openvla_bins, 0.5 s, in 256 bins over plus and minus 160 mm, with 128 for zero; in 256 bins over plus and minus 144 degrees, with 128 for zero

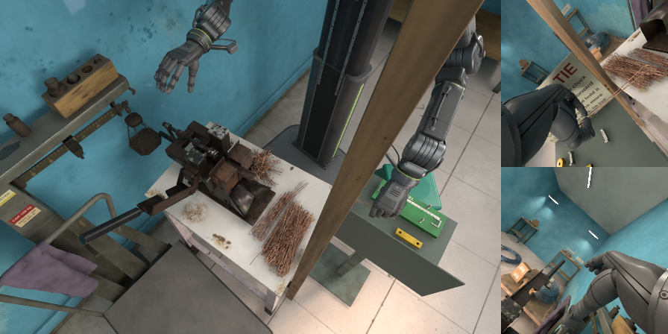R -176 -193 751, -32 88 36, -38 23 -90, 81, tips 13 -10 103, 18 89 104, 3 90 105, -11 90 102, -24 88 86. L 334 115 815, 2 50 86, 59 -71 40, 0, tips 15 -29 90, 16 -46 92, 5 -37 55, -8 -35 49, -18 -35 44. Base. Camera 925, -2 -50 -87

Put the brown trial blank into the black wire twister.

128 128 128 128 128 128 255 128 128 128 128 128 128 128 128 128 128 128 128 128 128 128 59 67 111 129 127 128 0 128 128 128 128 128 128 128 128 128 128 128 128 128 128 128 128 128 128
